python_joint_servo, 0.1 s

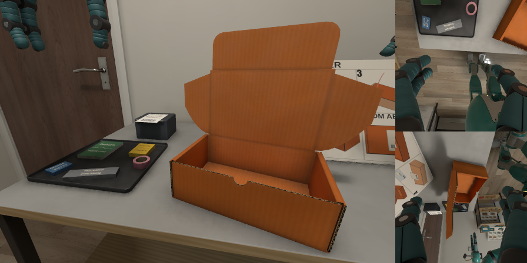R joints 92 84 -54 90 124 -88 -148, 507 -266 271, -1 50 -87, -100 -1 1, 126, tips 0 -75 146, 12 74 147, -12 74 147. L joints 103 80 -55 112 -71 105 -30, 432 254 277, -1 0 -100, 1 -100 0, 100, tips 0 60 146, 12 -57 147, -12 -57 147. Torso joints 430. Base. Head 10 19. Camera 194 16 228, 93 16 -32, 17 -99 0
right.servo_j([1.607, 1.462, -0.934, 1.571, 2.161, -1.529, -2.581])
right.gripper.move(0.126)
right.move_thumb(0.000, -0.075, 0.146)
right.move_index(0.012, 0.074, 0.147)
right.move_middle(-0.012, 0.074, 0.147)
left.servo_j([1.795, 1.402, -0.964, 1.946, -1.246, 1.832, -0.531])
left.gripper.move(0.100)
left.move_thumb(0.000, 0.060, 0.146)
left.move_index(0.012, -0.057, 0.147)
left.move_middle(-0.012, -0.057, 0.147)
torso.move(0.430)
base.move(0.000, 0.000, 0.000)
head.move(0.172, 0.330)

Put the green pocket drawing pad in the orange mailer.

right.servo_j([1.607, 1.463, -0.934, 1.572, 2.161, -1.529, -2.580])
right.move_index(0.012, 0.074, 0.146)
left.servo_j([1.717, 1.405, -0.986, 1.868, -1.338, 1.781, -0.654])
left.gripper.move(0.090)
left.move_thumb(0.000, 0.054, 0.146)
left.move_index(0.012, -0.053, 0.147)
left.move_middle(-0.012, -0.053, 0.147)
